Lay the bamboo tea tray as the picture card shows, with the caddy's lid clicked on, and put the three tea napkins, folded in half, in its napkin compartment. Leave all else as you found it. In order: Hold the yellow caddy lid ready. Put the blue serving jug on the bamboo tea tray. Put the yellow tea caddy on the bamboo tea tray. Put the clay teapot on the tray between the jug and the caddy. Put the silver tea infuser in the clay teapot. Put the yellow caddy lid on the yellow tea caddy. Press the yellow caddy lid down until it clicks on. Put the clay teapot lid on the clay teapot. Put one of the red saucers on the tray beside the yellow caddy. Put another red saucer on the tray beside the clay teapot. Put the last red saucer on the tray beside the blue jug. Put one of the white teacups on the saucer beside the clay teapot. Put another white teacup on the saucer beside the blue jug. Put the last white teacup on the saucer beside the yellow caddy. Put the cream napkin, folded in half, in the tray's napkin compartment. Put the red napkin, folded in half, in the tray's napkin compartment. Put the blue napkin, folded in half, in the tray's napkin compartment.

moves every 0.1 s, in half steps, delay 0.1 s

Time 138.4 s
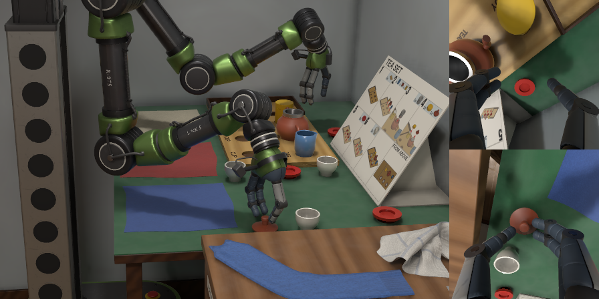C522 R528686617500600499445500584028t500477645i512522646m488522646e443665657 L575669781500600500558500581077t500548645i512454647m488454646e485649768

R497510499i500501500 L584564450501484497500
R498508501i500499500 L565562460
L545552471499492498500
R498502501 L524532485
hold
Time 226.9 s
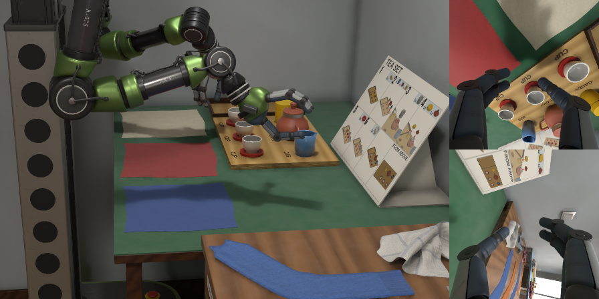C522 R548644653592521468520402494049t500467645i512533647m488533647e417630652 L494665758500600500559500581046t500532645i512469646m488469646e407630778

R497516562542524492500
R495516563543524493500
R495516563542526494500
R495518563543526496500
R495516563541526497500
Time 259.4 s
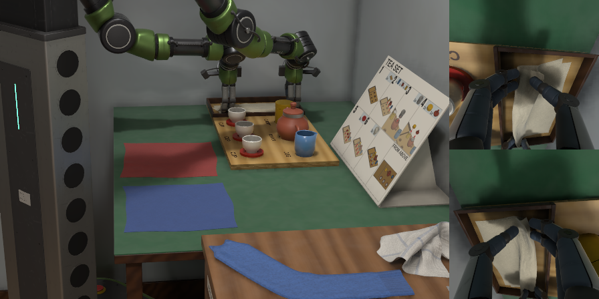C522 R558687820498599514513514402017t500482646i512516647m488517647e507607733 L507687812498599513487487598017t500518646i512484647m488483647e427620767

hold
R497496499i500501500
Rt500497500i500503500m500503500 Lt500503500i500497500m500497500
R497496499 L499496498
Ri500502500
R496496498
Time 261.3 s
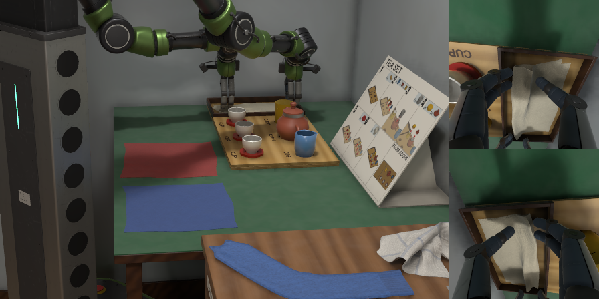C522 R558684820498599514513514402031t500475646i512524647m488524647e506608732 L506683813500600500486500599040t500529646i512472647m488472647e425620770

R497472499m500501500 L487500539476500496500
R497472499t500498500i500502500m500502500 L490502535482500498500
R497470499 L494504523487500499500
R498468501t500498500i500502500m500502500 L495504510
R497466502 L497506502497500499500
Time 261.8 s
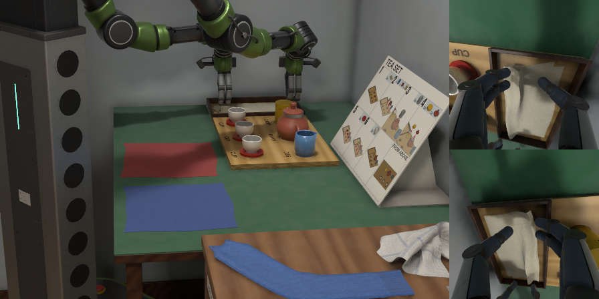C522 R558679820498599514513514402036t500473646i512526647m488526647e505610731 L504684819502599484486516598045t500532646i512470647m488470647e426619776

R498462504t500498500i500503500m500503500 L497510499
R496460505 L497514499
R498458508t500497500i500503500m500503500 L497516499
R497458509 L497518499
R497460509m500502500 L497518499
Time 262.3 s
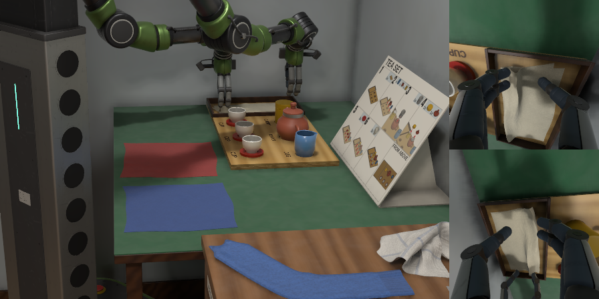C522 R558672821498599514513514402042t500470646i512529647m488529647e505610731 L504686820502598483487518598045t500532646i512470647m488469647e426618776

R495466508 L497516499
R496474505 L497512499
R497484502
hold
hold
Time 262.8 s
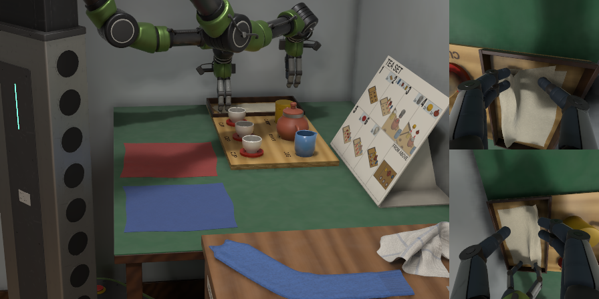C522 R558667822498599514513514402045t500468646i512531647m488531647e505610732 L504689820502598483487517598045t500532646i512470647m488469647e427618777

hold
L498500501
Lt500501500
L499500506
L498500508
L499500513t500502500
L499500513
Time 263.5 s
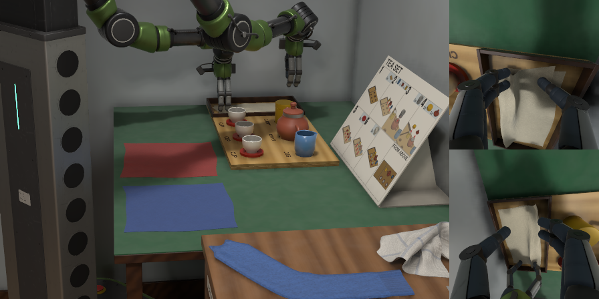C522 R558666823498599514513514402045t500468646i512531647m488531647e505610732 L504689821502598483486517598044t500531645i512470647m488469647e427618777

L497500514t500503500
L497500514
L497500514
L499500513
L499500510
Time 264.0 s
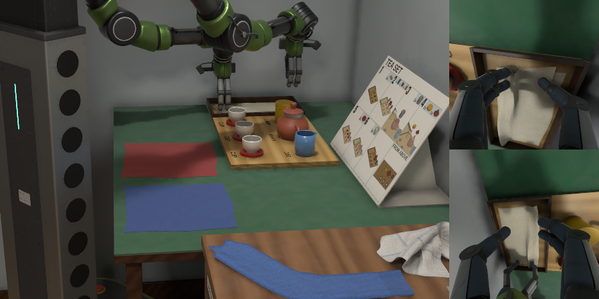C522 R558666823498599514513514402045t500468646i512531647m488531647e505610732 L504689823502598483486517598045t500532645i512470647m488469647e428617778

hold
L498500504t500503501
hold
hold
hold
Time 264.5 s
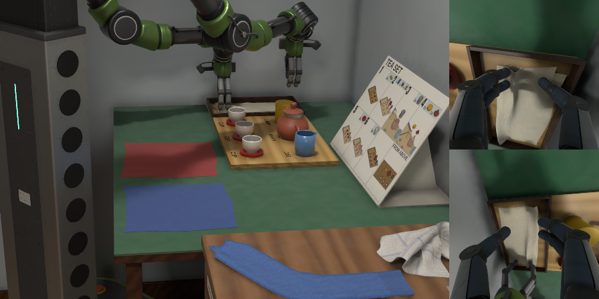C522 R558666822498599514513514402045t500468646i512531647m488531647e505610732 L504689825502599483487517598046t500532645i512470647m488469647e428616779

hold
R495496496 L497496499
R491496489497500499500 L497492499
R483496480496502498500 L496482498
R475494473494502499500 L498470497t500501500
R471492466492504498500 L498460494t500499500
R468492461490504499500 L499452491t500498500
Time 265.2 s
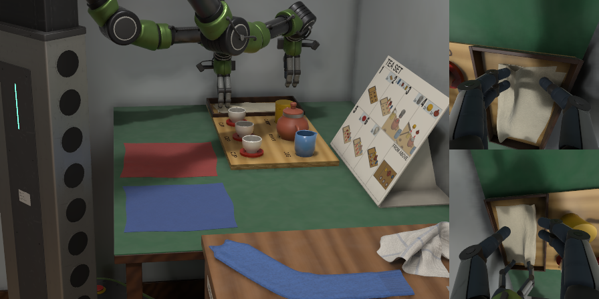C522 R556666820498599512513512402045t500468646i512531647m488531647e503612730 L504687825502598483486517598048t500534646i512470647m488469647e428617779

R467494460490504499500 L491446479503502501500
R467494460490504499500 L484442465507502500500
R468494459492504498500 L471438440513504501500
R468492461492504498500 L460434419517506501500
R468494461490504499500 L451434403518508502500
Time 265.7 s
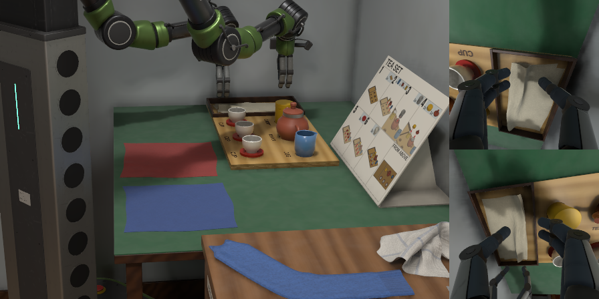C522 R550665813499600506510506401045t500468646i512531647m488531647e497617725 L502677820502599486487514598046t500533646i512470647m488469647e424620775

R469494463490504499500 L449436399521508503500
R474496471 L456448414517506504500
R481498479496502500500 L469462437514504503500
R490498488 L481478463
L491490482503502501500
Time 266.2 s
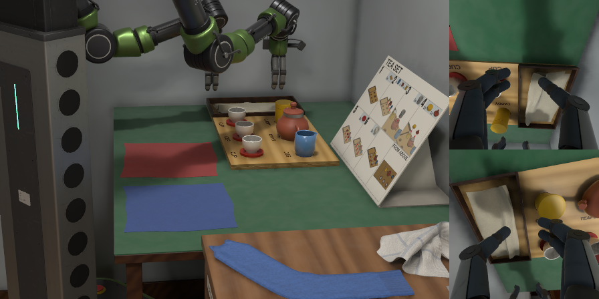C522 R545664806500600501508501400045t500468646i512531647m488531647e493621721 L493665803501600499492501600046t500533646i512470647m488469647e413627764

hold
hold
hold
hold
B495499501
B486498501
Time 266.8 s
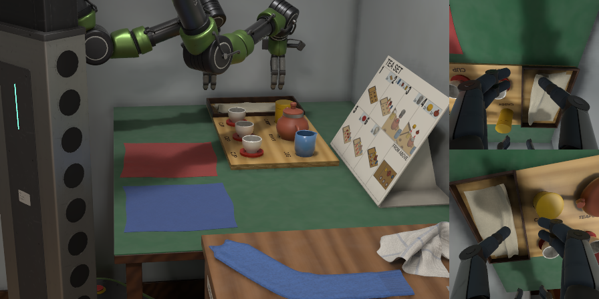C522 R544664805500600500508500400045t500468646i512531647m488531647e493621720 L493664801500600500493500600046t500533646i512470647m488469647e412627763

B475497500
B464495500
B455494500
B447493500
B441492500
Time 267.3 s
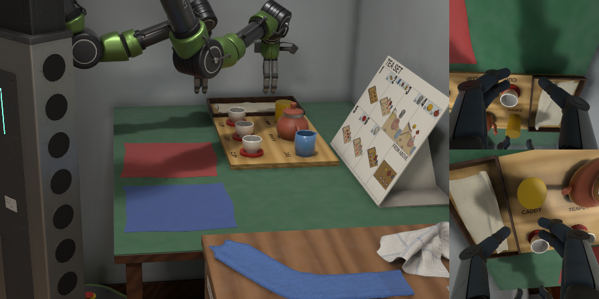C522 R536664793500600500508500400045t500468646i512531647m488531647e485622708 L485664789500600500492500600046t500533646i512470647m488469647e404628751

B435491501
B432490501
B430490500
B430490500
B430491500
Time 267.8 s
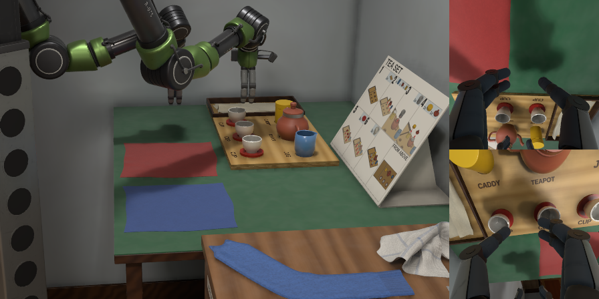C522 R518664765500600500508500400045t500468646i512531647m488531647e467622680 L467664761500600500492500600046t500533646i512470647m488469647e386628722

B433491500
B438492500
B444492501
B451493501
B460495500
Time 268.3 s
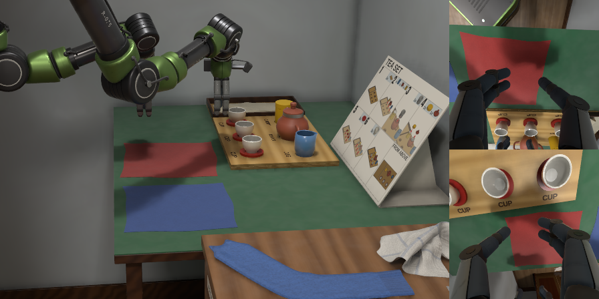C522 R500664736500600501508501400045t500468646i512531647m488531647e449621652 L448664732500600500492500600046t500533646i512470647m488469647e368627694

B470496500
B480497500
B490499500
hold
hold
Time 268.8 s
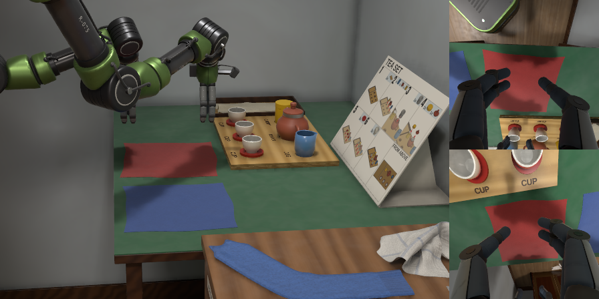C522 R492664724500600501508501400045t500468646i512531647m488531647e441621639 L441664720500600500492500600046t500533646i512470647m488469647e360627682

hold
hold
hold
hold
hold
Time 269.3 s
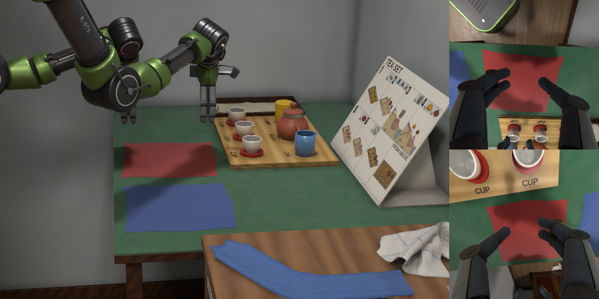C522 R493664725500600500508500400045t500468646i512531647m488531647e441621639 L441664720500600500492500600046t500533646i512470647m488469647e360627682

hold
hold
hold
hold
R498510497 L499512498
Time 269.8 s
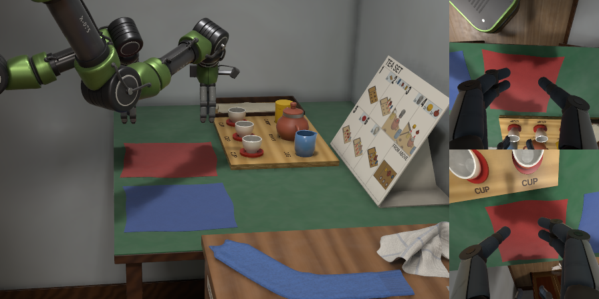C522 R493664725500600500508500400045t500468646i512531647m488531647e441621639 L441664720500600500492500600046t500533646i512470647m488469647e360627682

R500528496 L501528497
R501560494 L502560496
R505586492497502499500 L503586493497502499500
R505604490 L505604492
R505604490 L505606492
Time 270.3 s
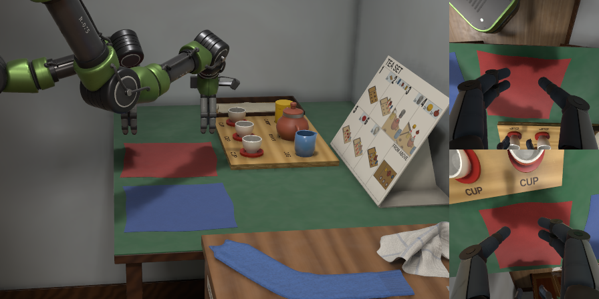C522 R493674724499600499508500400045t500468646i512531647m488531647e441622639 L442674720500600499493501600046t500533646i512470647m488469647e359628682

R502588492499502498500 L504588495
R501568494 L502568496
R501546497 L501546497
R499532498 L499532498
R499522498 L497524499
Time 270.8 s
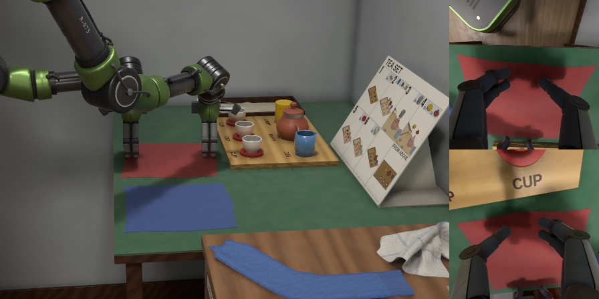C522 R494689723500600498507498400045t500468646i512531647m488531647e441622639 L442690719500600499493501600046t500533646i512470647m488469647e360628682

R497518499 L497518499
R497514499 L497514499
R497510499
L499504498
hold
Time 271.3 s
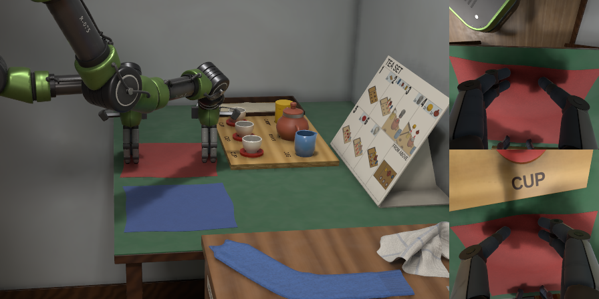C522 R494692723500600499507499400045t500468646i512531647m488531647e442621639 L442693719500600499493501600046t500532646i512469647m488469647e360628682

hold
Rt500501500i500499500m500499500 Lt500499500m500501500
Rt500506498i500495499m500496499 Lt500494499i500504499m500504499
Rt500511497i500491498m500492498 Lt500488497i500509498m500509498
Rt500514496i500488497m500489497 L497504499t500482495i500513497m500514497
Rt500509498m500493499 Li500511498
Rt500503500i500495500 Lt500494499i500506499m500506499
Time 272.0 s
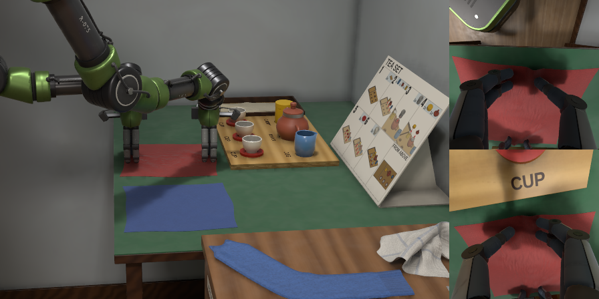C522 R494693723500600499507499400029t500478643i512525645m488524645e442621639 L443693719500600499493501600028t500522643i512476645m488477645e360628682

Rm500499501 Lt500501502i500502501m500502501
Rt500498501i500500501m500500501 Lt500503502i500500501m500500501
Rt500495502i500502501m500502501 Lt500506502i500497501m500496501
Rt500492502i500505501m500505501 Lt500509502i500493501m500492501
Rt500493502i500506501m500506501 Lt500509502i500492502m500491502
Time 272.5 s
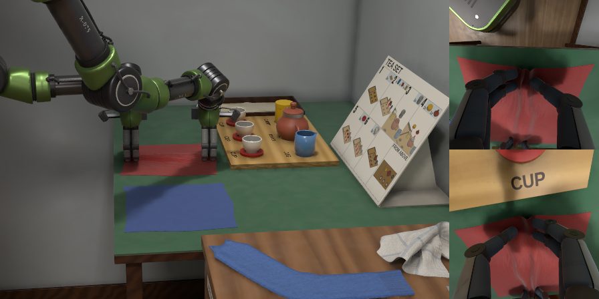C522 R494693723500600499507499400024t500480644i512521645m488521645e442621639 L442693719500600499493501600020t500519643i512482645m488482645e360628682

Rt500493501i500506501 Lt500509502i500492502m500492502
Rt500494501i500505501m500504501 Lt500508502i500494502m500494502
Rt500498501i500500501m500500501 Lt500504501i500496501m500497501
Rt500504500i500498500m500498500
Rt500511497i500492498m500492498 L499504498t500498500i500502500m500502500
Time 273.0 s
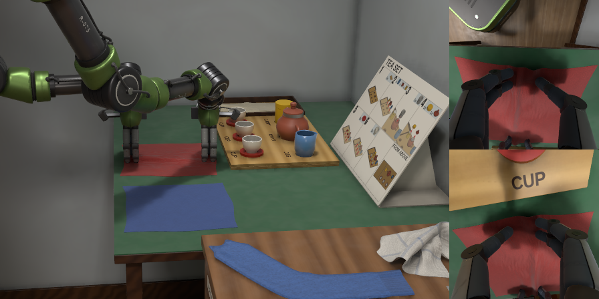C522 R494693723500600499507499400035t500473645i512526646m488526646e442621639 L442693719500600499493501600036t500527645i512474647m488474647e360628682

Rt500518494i500487496m500487496 Lt500493499i500505499m500506499
Rt500497501i500501501m500501501 Lt500489497i500508498m500509498
Lt500500501i500499500m500499500
Ri500508503m500509503 Li500497501
Rt500492502i500506502m500507502 Li500495501m500495501
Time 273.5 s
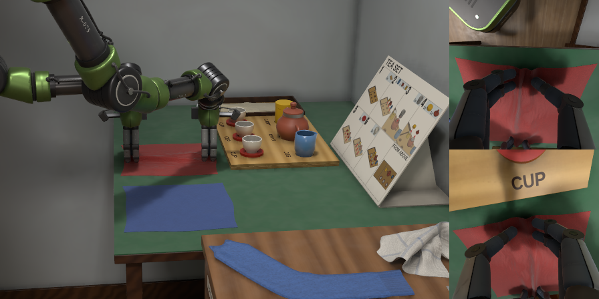C522 R494693723500600499507499400026t500479644i512522646m488522646e442621639 L442693719500600499493501600025t500521644i512478646m488479646e360628682

Rt500494502i500505501 Lt500506501i500496501m500496501
R500500500t500494502m500505501 L500500500t500506501
Rt500495501 Lt500506501
Rt500495501m500503500 Lt500505501i500498501
Ri500499500
R497500499 L497500499
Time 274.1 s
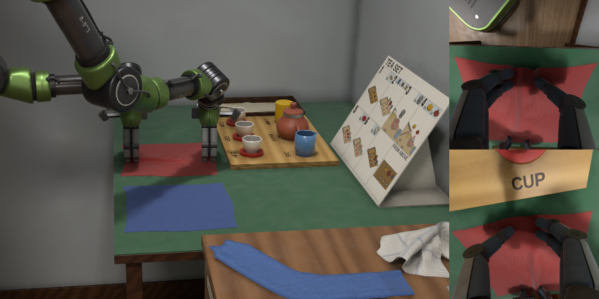C522 R494692723500600499507499400036t500474646i512527647m488527647e442621639 L443693719500600499493501600035t500527646i512474647m488474647e360628682

Rt500496501m500499500 Lm500501500
Rt500496501m500498500 Lt500503500
R497498499 Lm500501500
R498496501497500499500 Lt500502500
R498494504 Lt500501500
R498494511 Lt500499500
R498498511t500499500
R498502508t500502499 L497504499t500498500
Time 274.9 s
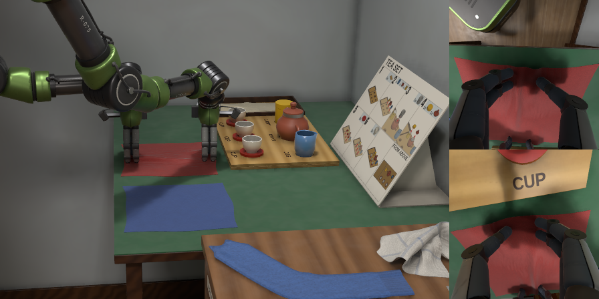C522 R494692723500600498507498400038t500471646i512526647m488526647e442621640 L442693719500600499493501600037t500529646i512474647m488475647e360628682

R498506504t500503499
R497508499 L499506498t500498500i500500499
Rt500502500
Rt500502500 Lt500498500
Li500501500
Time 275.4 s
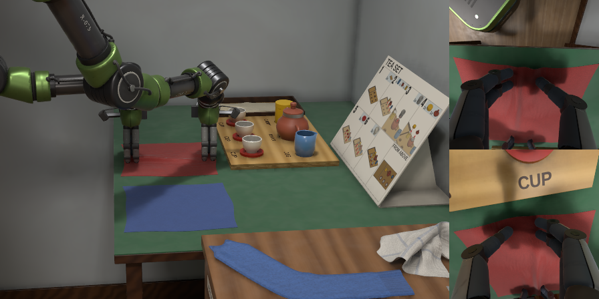C522 R494692725500600498507498400036t500473645i512526647m488526647e442620641 L442693719500600499493501600037t500528646i512474646m488475647e360628682

R498506497t500502500i500498500m500497500 Lt500497500m500502500
Rt500506499i500495499m500494499 Lt500493498i500504499m500506498
Rt500515495i500488496m500488496 Lt500482494i500512497m500514496
Rt500522492i500483494m500483494 Lt500473489i500520494m500521493
Rt500516494i500487496m500488496 Lt500479491
Rt500504500i500495500m500496500 Lt500492498i500509498m500509498
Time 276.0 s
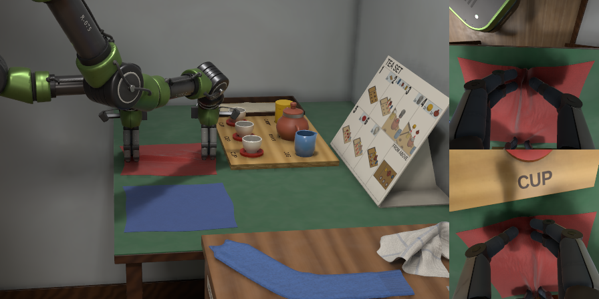C522 R494693724500600498507498400012t500486641i512515644m488515644e442620641 L443693719500600499493501600009t500511640i512485644m488487643e360628682

Rt500496503i500501502m500501502 L497498499t500501503i500502501m500503501
Rt500495503i500503502m500503502 Lt500503503i500500501m500501501
Rt500492503i500506502m500506502 Lt500508504i500495502m500495502
Rt500490504i500509503m500509503 Lt500513505i500491503m500489503
Rt500491504i500509503m500509503 Lt500512504i500490503m500488503
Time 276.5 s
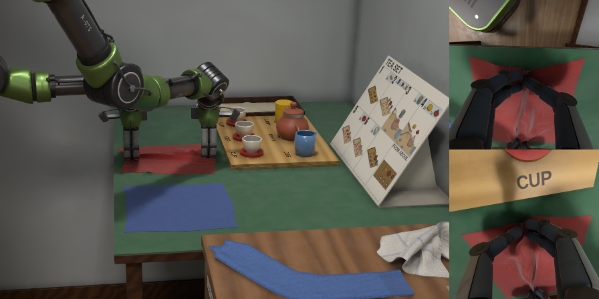C522 R494693724500600498507498400007t500487642i512512644m488512644e442620641 L442693719500600499493501600003t500510641i512489643m488491644e360628682

Rt500491503i500508502m500508502 Lt500511504i500490503m500489503
Rt500492502i500507501m500507501 Lt500510503i500492502m500492502
Rt500492502 Lt500509502i500493501m500494501
Rt500496502i500501501m500501501 Lt500505502i500498501m500498501
Rt500503499i500496499m500496499 Lt500498500i500503500m500503500
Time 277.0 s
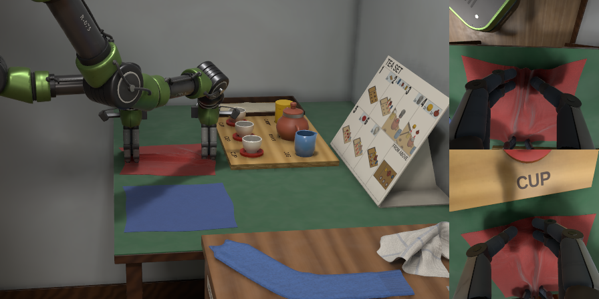C522 R494693724500600498507498400024t500480645i512522647m488522647e442620641 L443693718501600499493501600024t500520645i512479646m488478647e360628682

Rt500511496i500489497m500489497 Lt500489496i500510497m500510497
Rt500519492i500483494m500483494 Lt500481492i500516494m500516494
Rt500515494i500487496m500487496 Lt500482493i500514495m500515495
Rt500506498i500494498m500494498 Lt500493497i500506498m500507498
Rt500499502i500499501m500500501 Lt500501501i500501501m500501501
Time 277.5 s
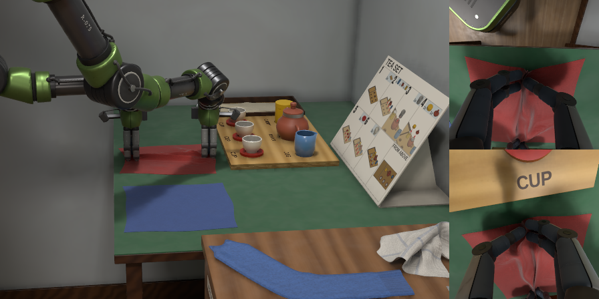C522 R494694724500600498507498400000t500495639i512509643m488508643e442620641 L443694719500600499493501600000t500506640i512490643m488490643e360628682

Rt500497502i500501501m500501501 Lt500502502i500500501m500500501
Rt500490506i500506504m500506504 Li500500501
Rt500494503i500504502m500504502 Lt500494498i500505499m500505499
Rt500501500i500500501m500500501 Lt500492497i500506498m500506498
Rt500506498i500496499m500496499
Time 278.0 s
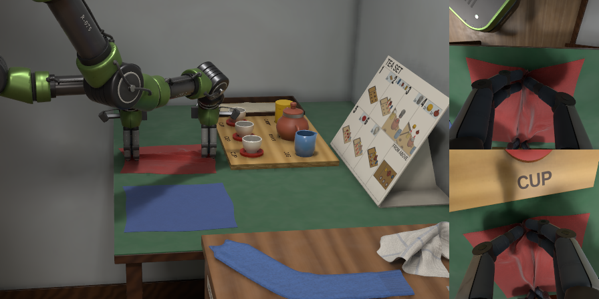C522 R494693725500600498507498400005t500489644i512511645m488511645e442620641 L442693719500600499493501600000t500507642i512490644m488491644e360628682

Rt500512495i500491497m500491497 Lt500486493i500512496m500512496
Rt500514493i500488495m500488495 Lt500485492i500513495m500513495
Rt500518490i500484493m500485493 Lt500482490i500515494m500515494
Rt500518490i500484493m500485493 Lt500481489i500516493m500515493
Rm500485493
Rt500517490i500484493
Rm500485493
